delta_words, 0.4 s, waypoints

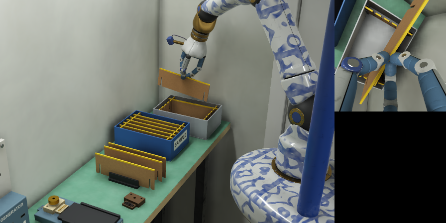R 72 615 1596, -27 95 14, 44 0 90, 0, tips 0 -10 146, 5 5 146, -6 4 146. Base. Camera 808, 1 43 90, 100 -2 0

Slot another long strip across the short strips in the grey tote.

R right 29 down 56 away 2 tipnear 3 ccw 2 tipright 4 close 1t499511494i486490490m513492491 B500500500
